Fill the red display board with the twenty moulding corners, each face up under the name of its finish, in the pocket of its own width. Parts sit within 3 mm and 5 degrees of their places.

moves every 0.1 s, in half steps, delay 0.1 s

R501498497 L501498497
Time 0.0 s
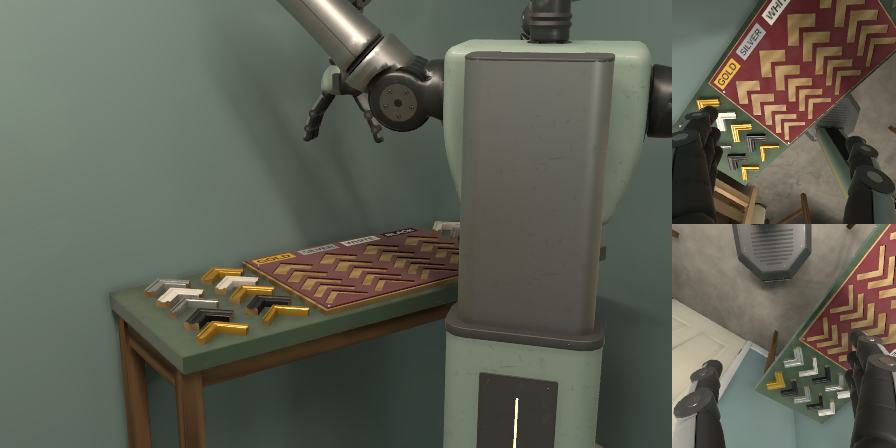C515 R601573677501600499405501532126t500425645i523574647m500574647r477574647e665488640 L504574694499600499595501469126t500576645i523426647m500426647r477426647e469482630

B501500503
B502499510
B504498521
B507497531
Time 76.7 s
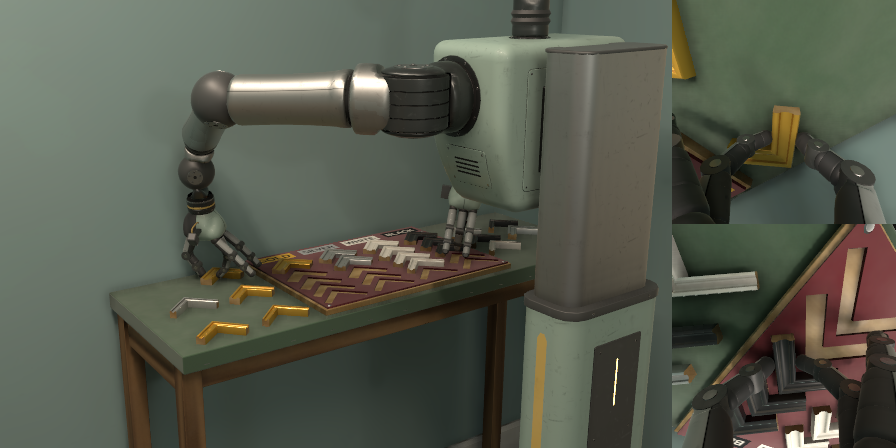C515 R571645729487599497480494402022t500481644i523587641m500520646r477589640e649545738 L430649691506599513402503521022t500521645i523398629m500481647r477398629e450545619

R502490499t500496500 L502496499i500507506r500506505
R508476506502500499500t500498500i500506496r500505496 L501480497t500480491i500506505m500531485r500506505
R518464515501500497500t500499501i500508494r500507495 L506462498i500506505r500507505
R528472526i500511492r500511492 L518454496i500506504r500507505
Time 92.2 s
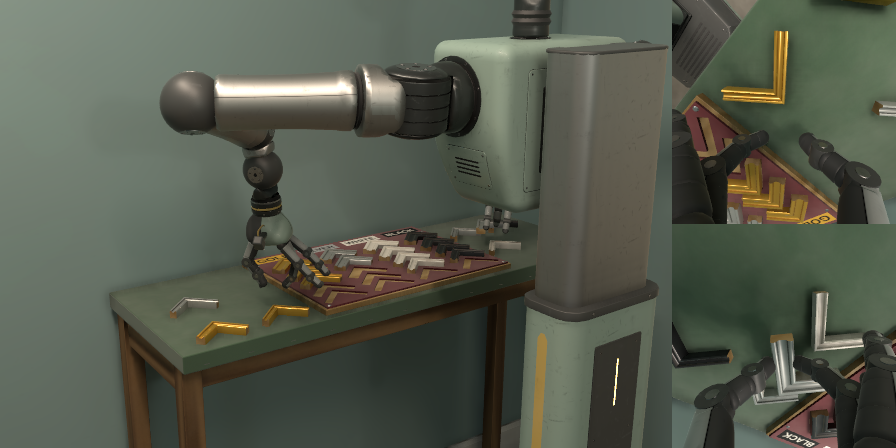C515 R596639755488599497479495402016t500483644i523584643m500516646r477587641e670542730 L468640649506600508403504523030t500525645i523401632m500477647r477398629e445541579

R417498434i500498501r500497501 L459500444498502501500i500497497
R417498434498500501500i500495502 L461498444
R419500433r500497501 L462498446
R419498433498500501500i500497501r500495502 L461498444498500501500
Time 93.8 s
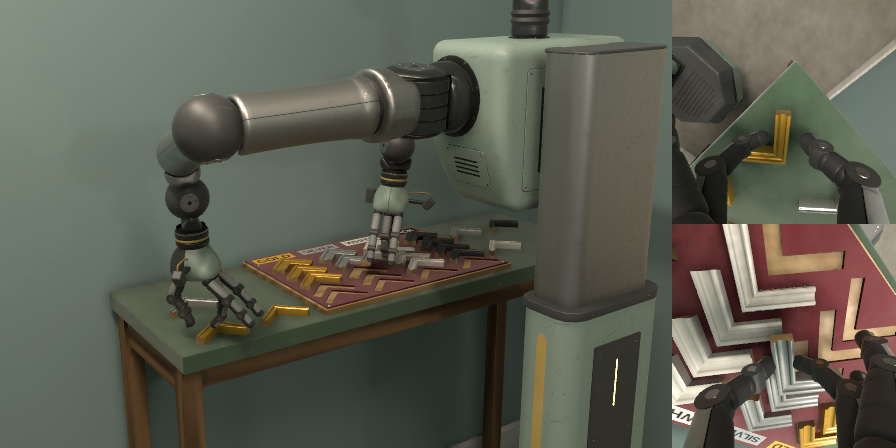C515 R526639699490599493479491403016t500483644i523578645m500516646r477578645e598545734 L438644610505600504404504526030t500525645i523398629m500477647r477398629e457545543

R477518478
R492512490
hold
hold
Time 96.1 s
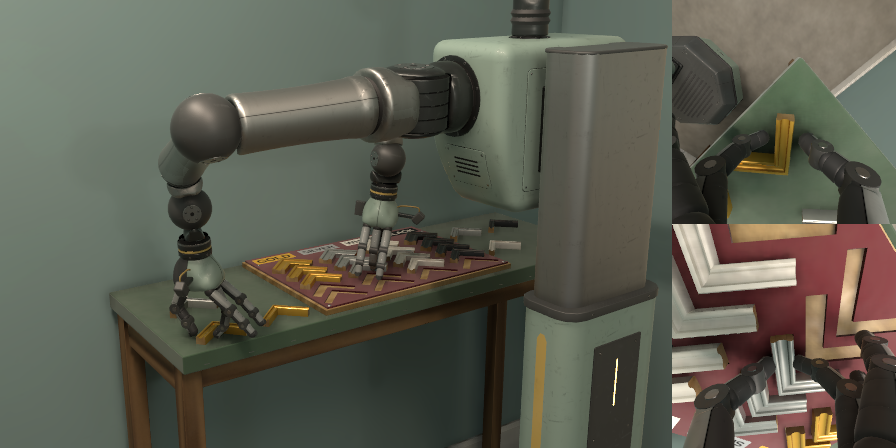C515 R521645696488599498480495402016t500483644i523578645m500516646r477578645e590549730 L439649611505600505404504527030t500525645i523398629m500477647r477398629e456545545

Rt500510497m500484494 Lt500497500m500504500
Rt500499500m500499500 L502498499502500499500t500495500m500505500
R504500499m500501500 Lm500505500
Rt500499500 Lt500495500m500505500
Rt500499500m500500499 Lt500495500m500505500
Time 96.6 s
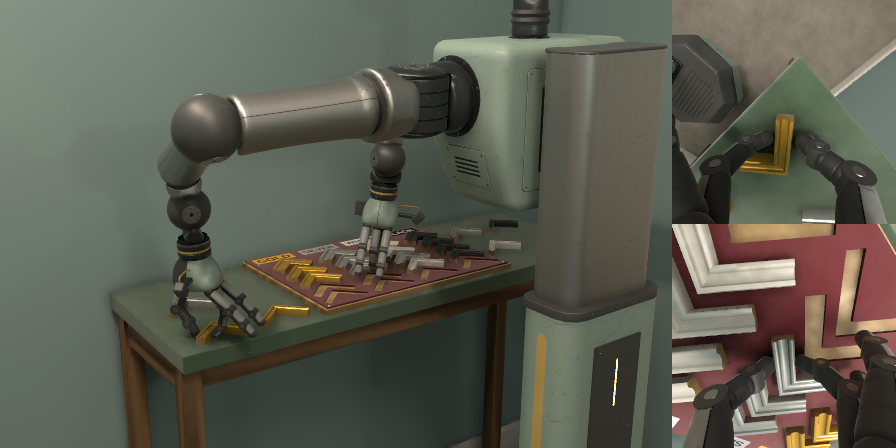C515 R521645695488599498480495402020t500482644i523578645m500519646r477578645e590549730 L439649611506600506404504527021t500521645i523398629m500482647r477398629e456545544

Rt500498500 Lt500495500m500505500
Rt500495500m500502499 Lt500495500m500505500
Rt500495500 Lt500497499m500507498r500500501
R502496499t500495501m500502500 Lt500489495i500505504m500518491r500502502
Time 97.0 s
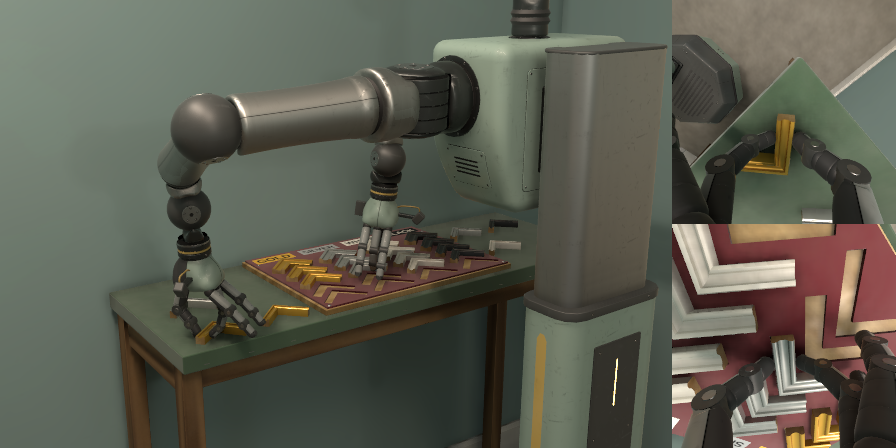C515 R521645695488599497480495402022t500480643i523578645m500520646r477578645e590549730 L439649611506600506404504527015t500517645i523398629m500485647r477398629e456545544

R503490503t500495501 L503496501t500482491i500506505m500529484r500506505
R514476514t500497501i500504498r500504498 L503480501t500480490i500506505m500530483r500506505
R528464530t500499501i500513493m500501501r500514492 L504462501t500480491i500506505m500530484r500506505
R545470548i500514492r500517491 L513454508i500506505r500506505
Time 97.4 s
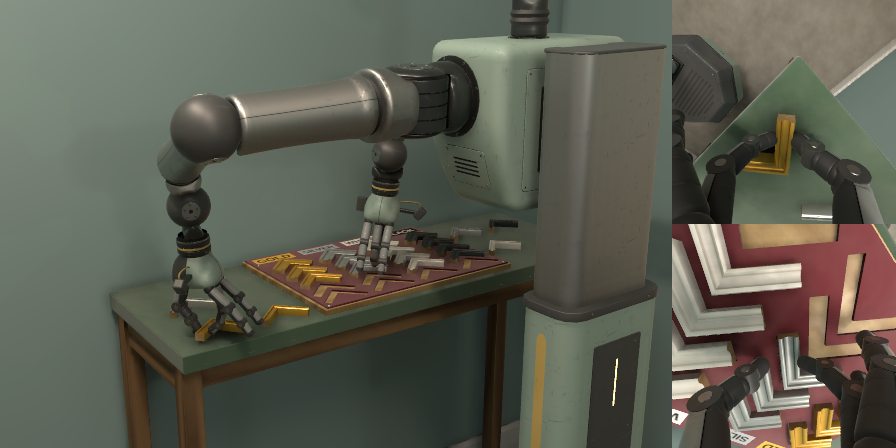C515 R523642698488599497480495402028t500476644i523580644m500521646r477580644e592548731 L439647611506600506404504527012t500516644i523403634m500486646r477403633e456545544

R559484564i500513491r500513492e562478527 L526458519500498500500i500507505r500507505
R569496575499500498500i500512491m500501500r500511492 L540474535i500507504r500507504
R574498582r500505496 L551488548497498499500i500506504r500507504
R575500586501500497500i500507495r500504497 L560496557i500507504r500507504
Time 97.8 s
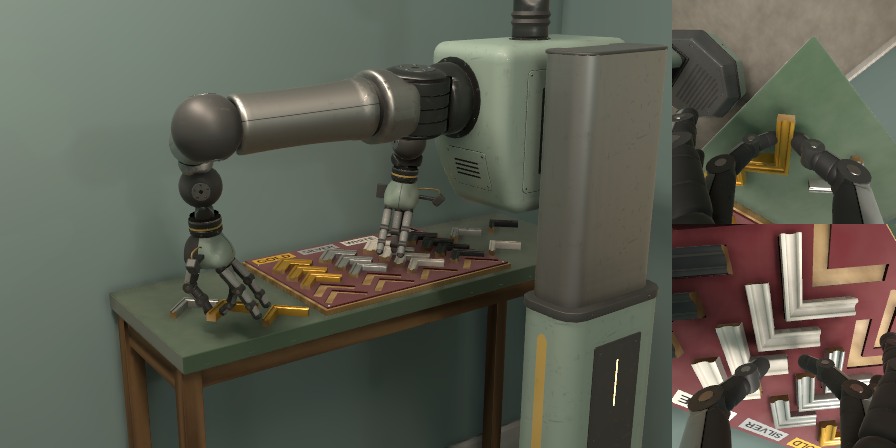C515 R535639712489599497480495402029t500476645i523597633m500523646r477596635e606544737 L445640616506600506404504526012t500516644i523412640m500486646r477411639e456545544

R577500585501500497500r500504497 L566500561499498498500i500506503r500507504
R577498585r500504496 L568500561499498498500i500504502r500507504
R577498585499500498500 L566498561499498498500i500503502r500506503
R577498585r500504496 L566498561499498498500i500504502
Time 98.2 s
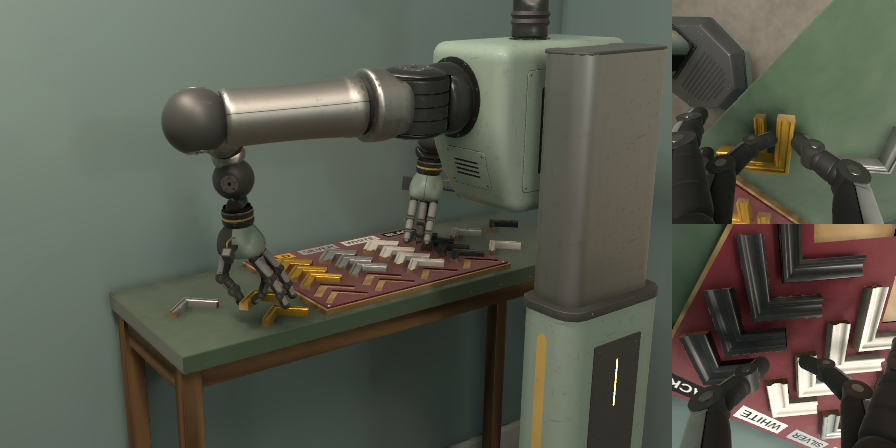C515 R551639731490599497480495402030t500476645i523602629m500523646r477600632e625542740 L459640630506600504403505524012t500516644i523418643m500486646r477419644e450544556

R577498585501500497500r500504496 L568498561497498497500i500502501
R579498585501500497500 L568498561
R577500585501500497500 L567498563499500498500
R577500585501500497500 L569498563499498498500
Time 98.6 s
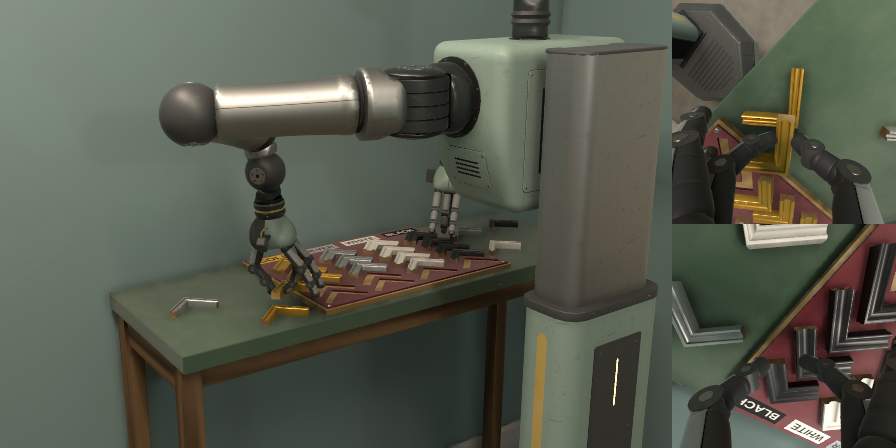C515 R567639749491600497480495402030t500476645i523602630m500523646r477599632e640542739 L473640643508600503403507523012t500516644i523420645m500486646r477422645e445544574

R575498582501500497500 L566498560499498498500
R568500573499500498500 L559502553499498498500
R559504564 L552506545
R541514545501500497500e496488499 L537512532499500498500e506460572
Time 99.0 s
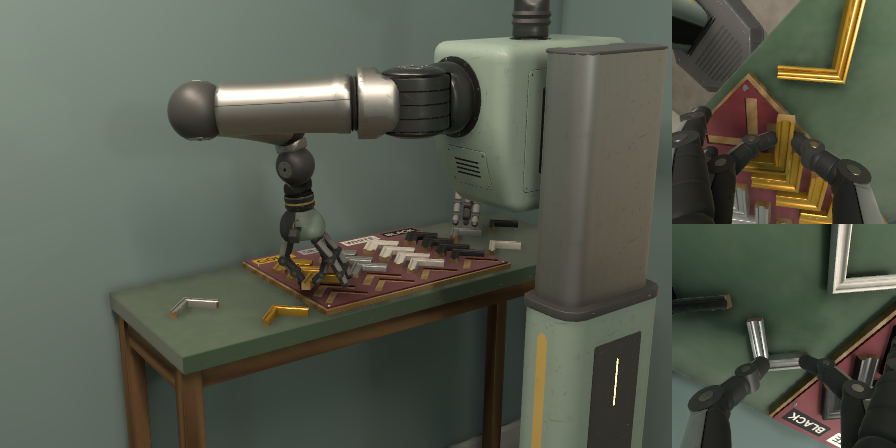C515 R583639767492600497480495402030t500476645i523602630m500523646r477599632e649541738 L487640656509600502403508521012t500516644i523420645m500486646r477422645e445546593

R526520527 L522516520
R510512511 L507510508
R504506499
hold
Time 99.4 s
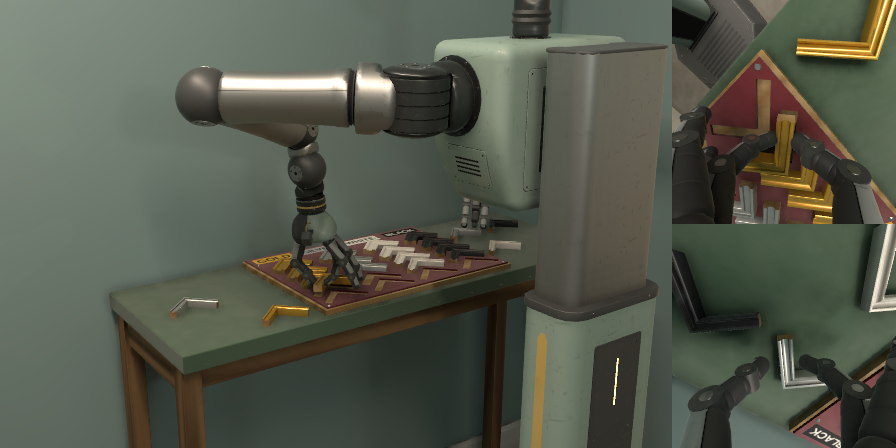C515 R587643773493600497480496402030t500476645i523602630m500523646r477599632e649540738 L491643660509600501403509522012t500516644i523420645m500486646r477422645e446542604

hold
hold
R502498499
hold
L499500498
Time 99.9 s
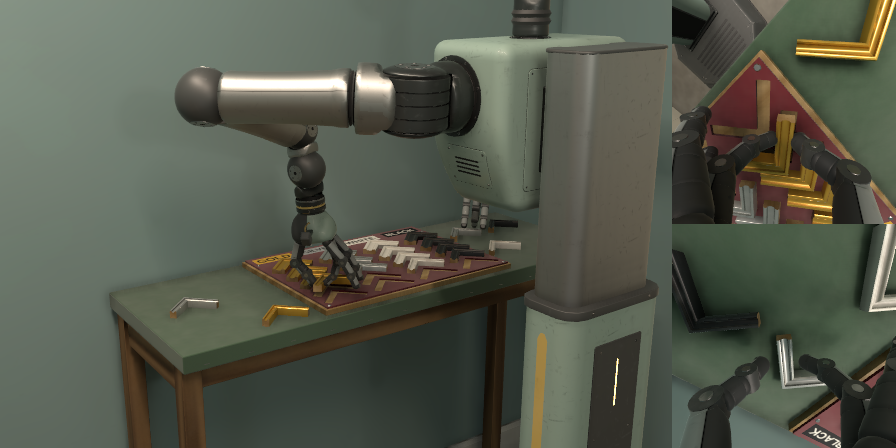C515 R587643772493600497480496402030t500476645i523602630m500523646r477599632e649541738 L491643660509600501403509522012t500516644i523420645m500486646r477422645e446542604

hold
L499498496
L499498498
hold
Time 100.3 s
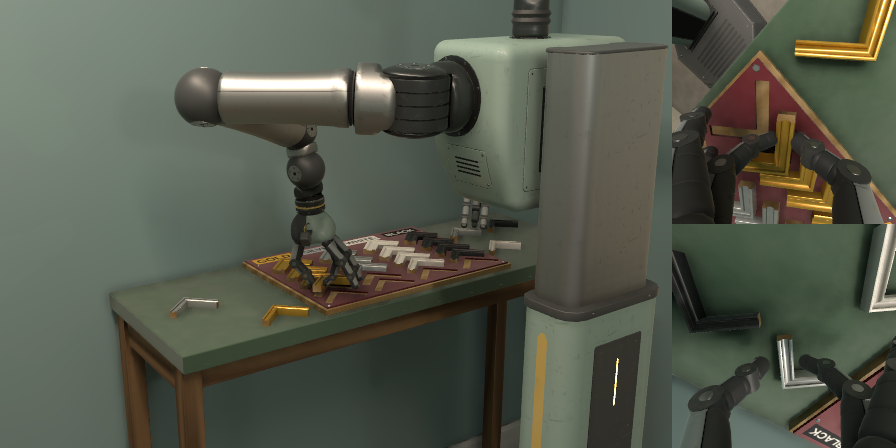C515 R588643772493600497480496402030t500476645i523602630m500523646r477599632e649541738 L491643660509600501403509522012t500516644i523420645m500486646r477422645e446542603

R497500497 L501502497500498500500
R492504496 L501510496502498499500
R490508497 L499512498503498501500
R495510498 L498508501
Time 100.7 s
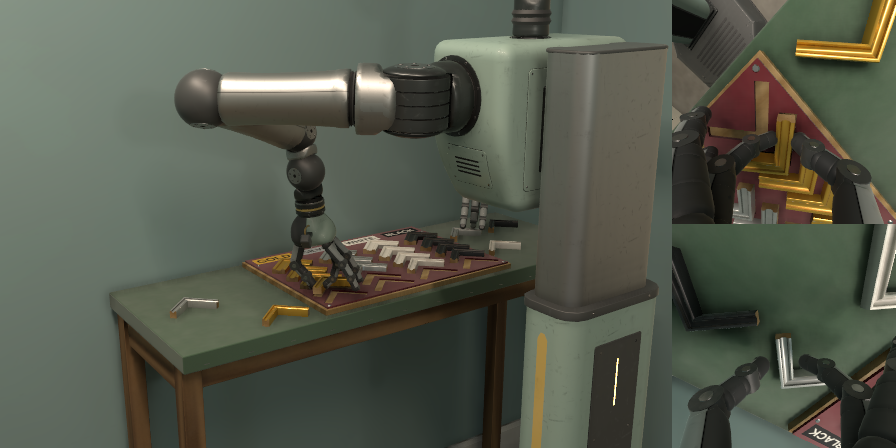C515 R586644772493600497480496402030t500476645i523602630m500523646r477599632e649541738 L491645659510600502403509521012t500516644i523420645m500486646r477422645e446542603

R499510498 L498504501505500502500
R501512497 L501504497508500506500
R501512497 L502504495508500506500
R501510497
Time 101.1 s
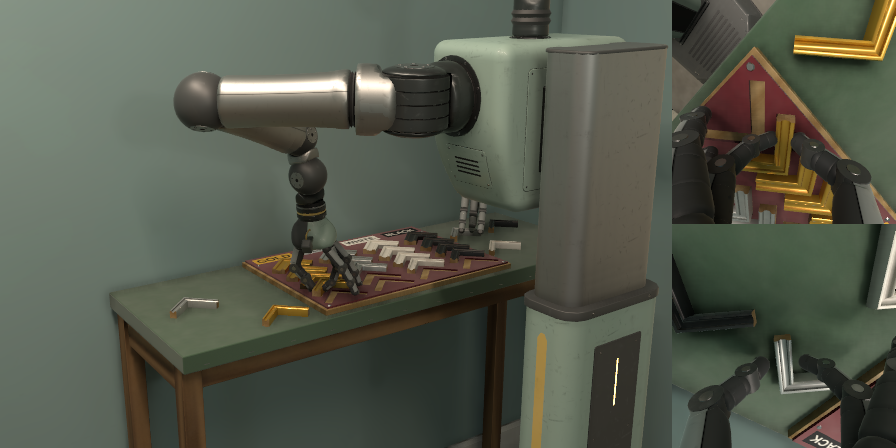C515 R586646772493600497480496402030t500476645i523602630m500523646r477599632e648542738 L490646660507600506402505521011t500516644i523420645m500486646r477422645e446543602

R501508497
hold
hold
hold
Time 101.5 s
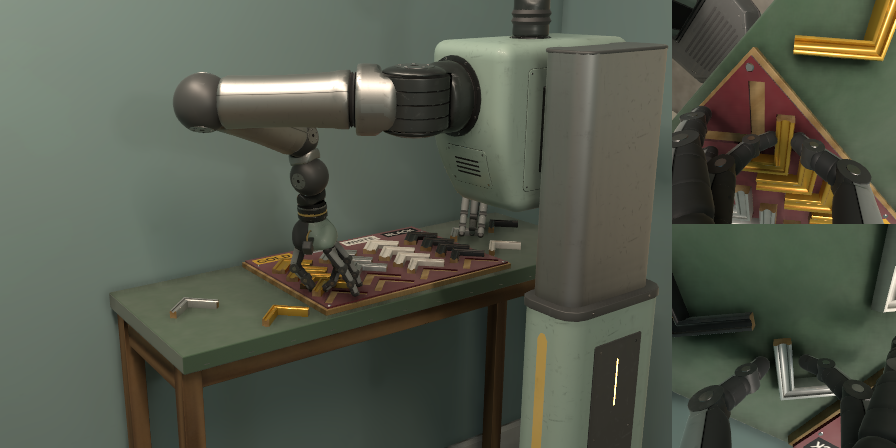C515 R586648772493600497480496402030t500476645i523602630m500523646r477599632e647543738 L490646660506600507402504521011t500516644i523420645m500486646r477422645e446544601

hold
hold
R499496498
hold
R499498496
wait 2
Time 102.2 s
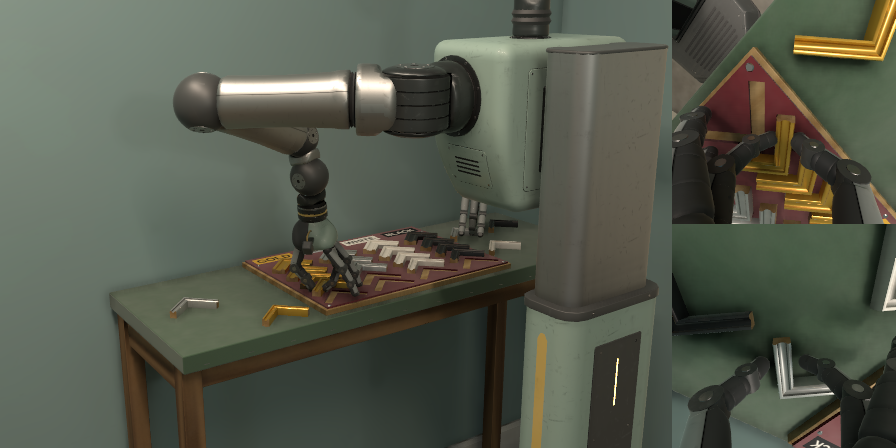C515 R586648772493600497480496402030t500476645i523602630m500523646r477599632e647543738 L490646660506600507402504521011t500516644i523420645m500486646r477422645e446544601

hold
R502498499501500502500t500504500m500497500r500503497 L501500497t500490496i500501500m500516493
Rt500505500m500496500 Lt500499500i500501500m500501500
R502498499t500505500m500496500 Lt500501500i500499500m500499500
Rt500505500m500496500 Li500499500
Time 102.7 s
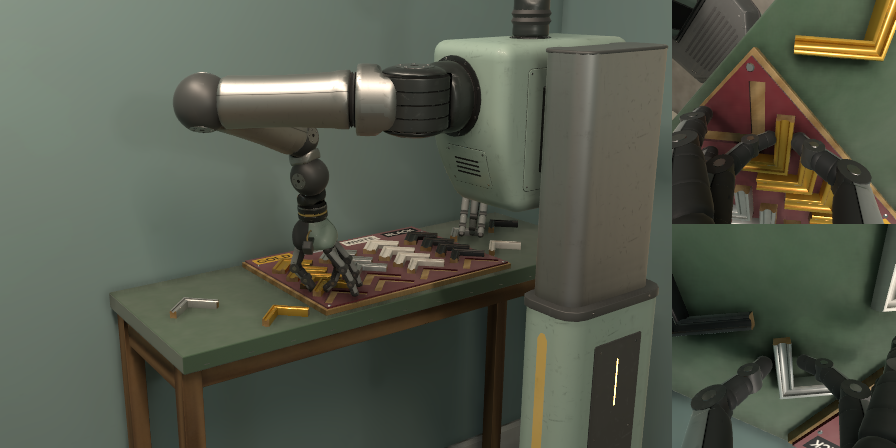C515 R586648772492600497480496402024t500479645i523602630m500520646r477599633e648543738 L491646660506600507402504521014t500516644i523421645m500484647r477422645e446544601

Rt500505500m500496500 Lt500501500m500501499
Rt500505500m500496500 Lt500502500m500500499
Rt500505500m500496500 Lt500506500m500497499
Rt500504498m500494498 L499498498t500506500
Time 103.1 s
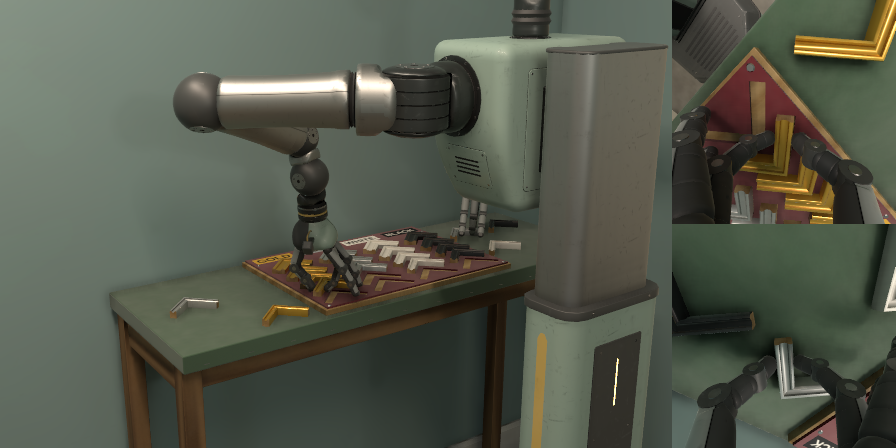C515 R586648772492600497480496402016t500484645i523602630m500517647r477598633e648543738 L491646660506600507402504521016t500517644i523420645m500483646r477422645e446544601

Rt500511495i500497502m500483493r500501499 L499496498t500506500
R499496498t500518491i500494505m500472486r500498501 L499490498t500505500
R499480498t500519490i500494505m500470484r500495504 L490476495t500501501i500489494m500498501r500488494
R499462496t500520491i500494505m500470484r500495503 L478466493i500487492r500484491
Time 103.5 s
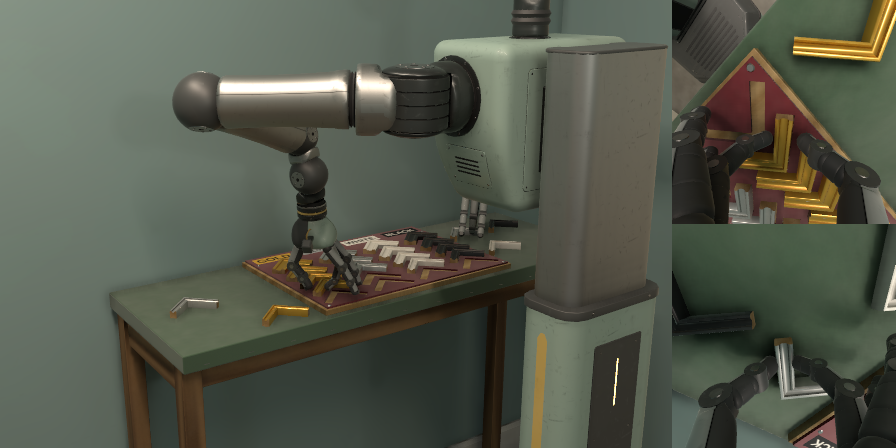C515 R586647772492600497480496402012t500486644i523598633m500515646r477595636e648543738 L490644660506600507402505521025t500523644i523420644m500481646r477421645e445543601

R493456486t500519491i500494505r500497502 L466472489i500489493
R483458470i500493505r500498501 L455486486i500492494r500490493
R467474450i500494504 L445496483498500501500i500490492r500491493
R455490433498500501500 L438498481i500491493r500492494
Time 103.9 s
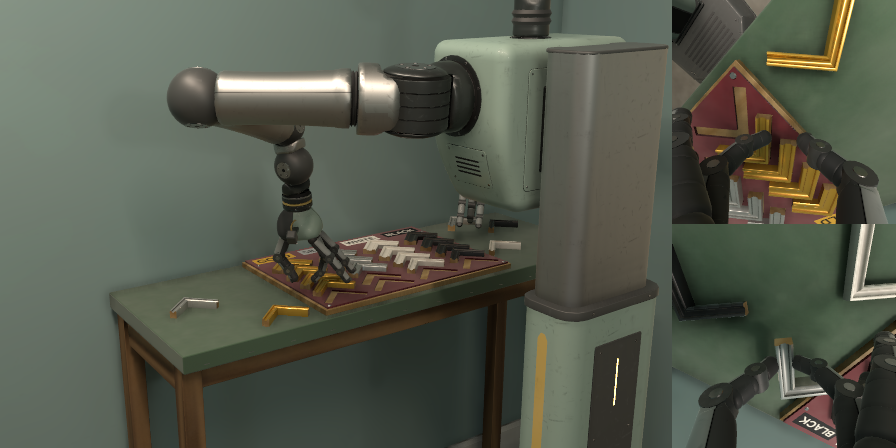C515 R583639768492600498480496402012t500486644i523591639m500515646r477586642e650540737 L482640657506600507402505521026t500523645i523406636m500479647r477404635e445541594

R448498419i500496502r500503498 L436500482498500501500e499492468
R445498416497500499500i500496502 L436500482
R443498412i500496502e456500507 L438498481499500503500i500499499
R443500412496500499500i500495502e451504505 L438498481r500499499e500496477
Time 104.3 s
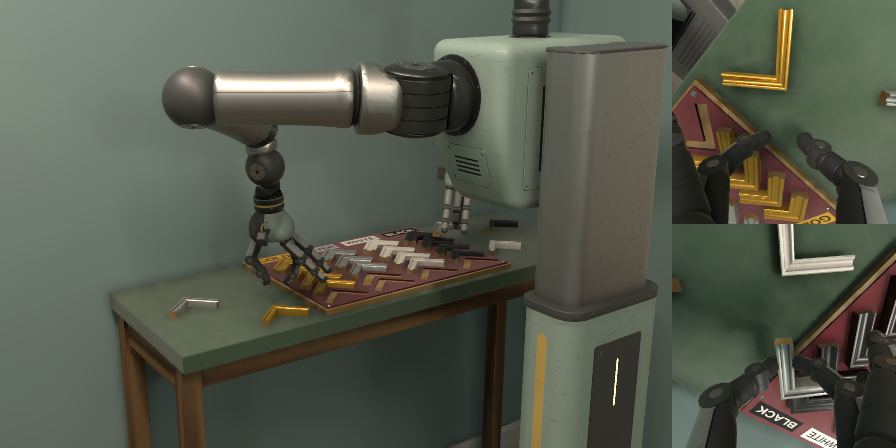C515 R572638751493600496480495402012t500486644i523585642m500515646r477585643e645540738 L468640654506600506402505521026t500523645i523398630m500479647r477398630e444540586

R443498412e448502508 L438498481498500501500e502496482
R444498414i500495502 L439498483e501496485
R445502411498500501500 L440500481498500501500i500498498
R443498412496500501500 L440498481
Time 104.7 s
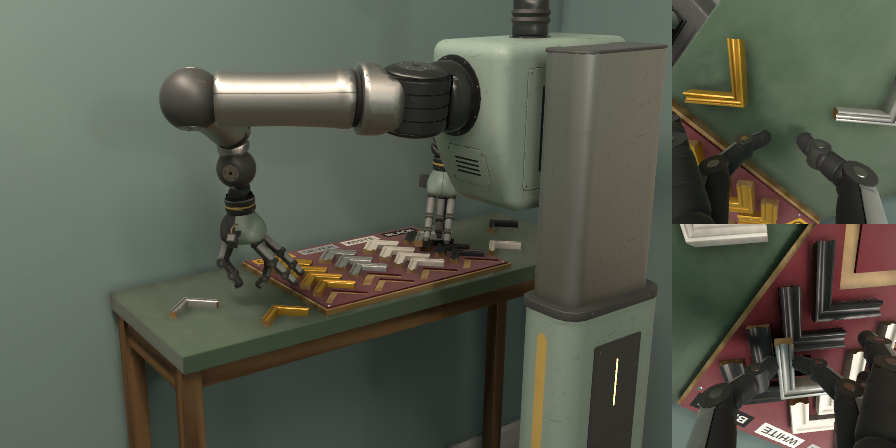C515 R559639732494600495480494402012t500486644i523580644m500515646r477585642e634540740 L454640650506600505402505521026t500523645i523399631m500479647r477398629e445539580

R444498414 L441498483497500503500
R445500411497500499500 L439496483
R446498413497500499500 L439498483
R443498412 L438498481498500501500
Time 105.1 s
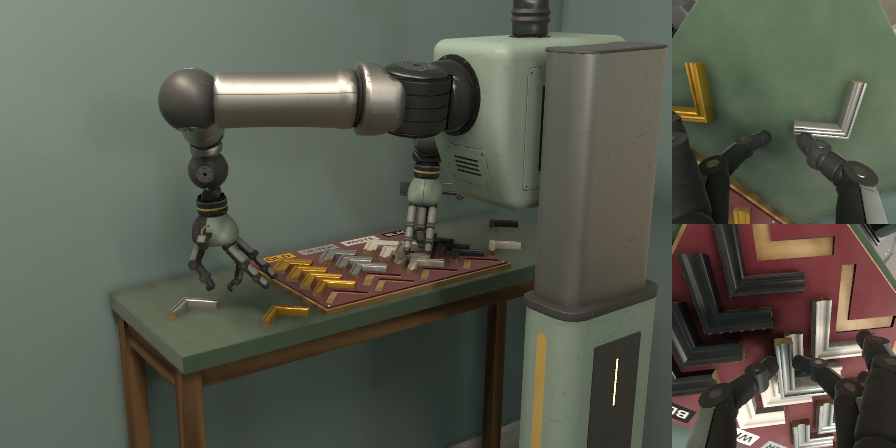C515 R547639713494600493480492402012t500486644i523579644m500515646r477585642e619543739 L440640646505600503402504521026t500523645i523399631m500479647r477398629e445539577

R445498411496500501500e415508481 L441498483
R449500416e415502477 L443498484
R452502426e425510474 L448500484499500503500
R459504432498500501500 L455502486
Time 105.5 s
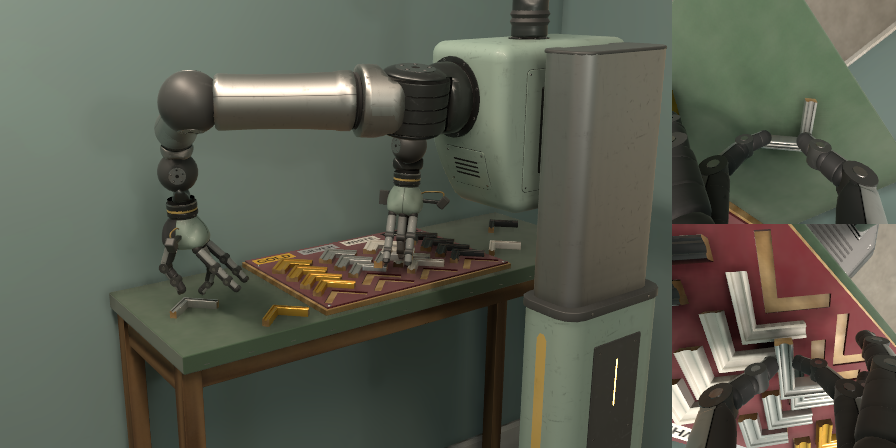C515 R535639694494600492480491403012t500486644i523579644m500515646r477585642e601544735 L427640643505600502402504521026t500523645i523399631m500479647r477398629e445540577

R473512452 L469512492
R483518470 L482520496498498501500
R493514487 L493514498
hold
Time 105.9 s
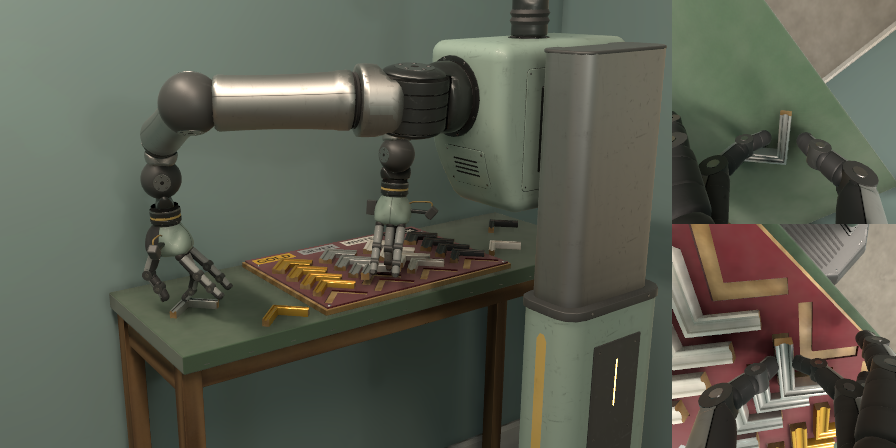C515 R529642685495599491479490403012t500486644i523579644m500515646r477586642e591548730 L420644641505600501402505520026t500523645i523399631m500479647r477398629e445541579

hold
hold
hold
hold
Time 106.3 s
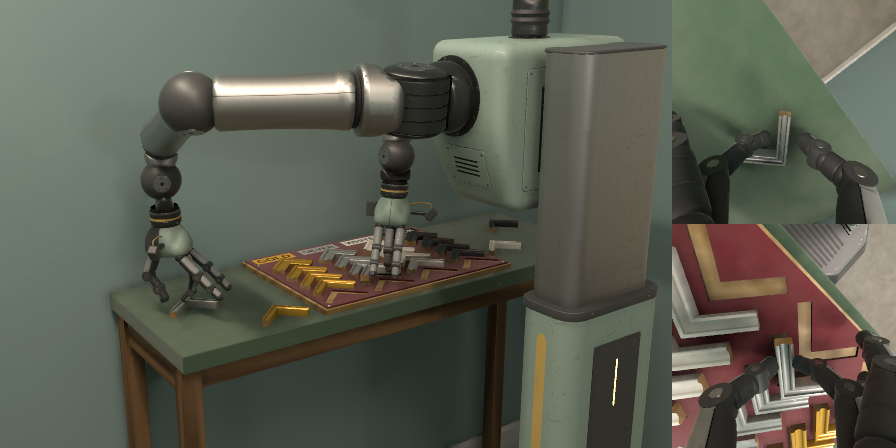C515 R529642685494599491480490403012t500486644i523579644m500515646r477586642e590548730 L420644641505600501402504520026t500523645i523399631m500479647r477398629e445541579

R504498501
hold
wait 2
R504502501499498498500 L506500500
R505506502497498499500 L507504502
